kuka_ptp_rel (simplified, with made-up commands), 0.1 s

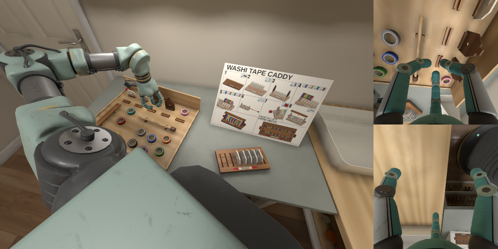R joints 84 94 -84 124 -125 109 85, 303 -469 151, 0 0 -100, 0 100 0, 142, tips 0 -82 147, 71 41 147, -71 41 147. L joints 60 91 -70 111 -121 90 56, 354 512 105, 9 -1 -100, 48 88 4, 22, tips 0 19 147, 17 -9 146, -16 -9 146. Torso joints 365. Base. Head 42 52. Camera 79 50 593, 46 41 -78, 66 -75 0

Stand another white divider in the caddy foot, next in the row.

L: PTP_REL {A1 0.06, A2 -0.82, A3 0.70, A4 -5.24, A5 0.28, A6 0.97, A7 -2.80}
